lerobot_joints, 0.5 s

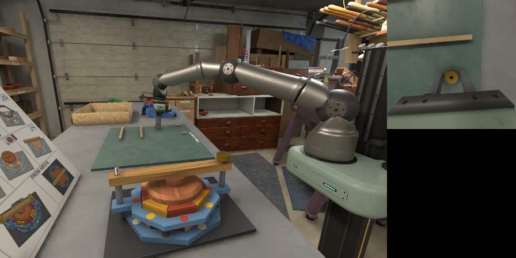R joints 48 68 11 37 -7 72 -43, 573 -508 25, 9 0 -100, 2 -100 0, 42. Torso joints 520. Base. Camera 646 517 293, -24 -93 -27, -97 24 1
{"j1.pos": 48.2, "j2.pos": 67.7, "j3.pos": 11.4, "j4.pos": 37.3, "j5.pos": -7.2, "j6.pos": 72.1, "j7.pos": -43.4, "grip.pos": 38, "t1.pos": 520.3, "forward.pos": 0.0, "left.pos": 0.0, "turn_left.pos": 0.0}

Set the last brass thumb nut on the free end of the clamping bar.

{"j1.pos": 48.2, "j2.pos": 67.5, "j3.pos": 11.4, "j4.pos": 37.2, "j5.pos": -7.2, "j6.pos": 72.4, "j7.pos": -43.4, "grip.pos": 16, "t1.pos": 520.3, "forward.pos": 0.0, "left.pos": 0.1, "turn_left.pos": 0.0}
